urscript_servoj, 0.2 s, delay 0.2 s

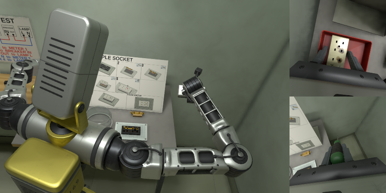R joints 94 72 -81 116 -111 73 -146, 509 -319 256, 64 -1 -77, 16 -98 14, 29. L joints 79 42 -102 43 -55 65 -81, 580 347 22, 14 -40 -91, -94 -33 0, 64. Torso joints 394. Base. Camera -283 -329 925, 71 21 -68, 35 -93 8
servoj([1.6365, 1.2587, -1.4073, 2.0163, -1.9451, 1.2689, -2.5529]) # right
rq_move(188) # right
servoj([1.3819, 0.7409, -1.7728, 0.7435, -0.9632, 1.1421, -1.4159]) # left
rq_move(106) # left
set_torso([0.394])
set_base([0.000, 0.000, 0.0000])

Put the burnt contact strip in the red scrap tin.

servoj([1.6366, 1.2591, -1.4071, 2.0172, -1.9458, 1.2686, -2.5524]) # right
rq_move(255) # right
servoj([1.4768, 0.8074, -1.7843, 0.8862, -1.0046, 1.1699, -1.3114]) # left
set_base([0.000, 0.000, -0.0004])
